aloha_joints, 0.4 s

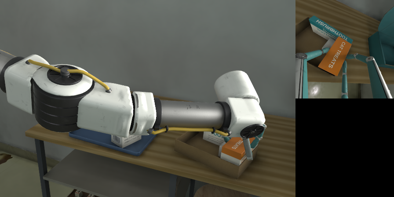R joints 154 108 -137 40 -78 54 -139, 391 -948 76, 58 -25 -78, -38 -93 2, 47, tips 0 -65 199, 11 6 198, -11 6 198. Torso joints 258. Base. Camera -368 -848 510, 89 26 -38, 29 -96 4
[2.689, 1.887, -2.396, 0.697, -1.370, 0.944, -2.430, 0.27, 0.000, -0.065, 0.199, 0.011, 0.006, 0.198, -0.011, 0.006, 0.198, 0.258, 0.000, 0.000, 0.000]

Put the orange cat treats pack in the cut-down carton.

[2.689, 1.887, -2.395, 0.696, -1.369, 0.946, -2.432, 0.33, 0.000, -0.079, 0.199, 0.011, 0.007, 0.200, -0.011, 0.007, 0.200, 0.258, 0.000, 0.000, 0.000]
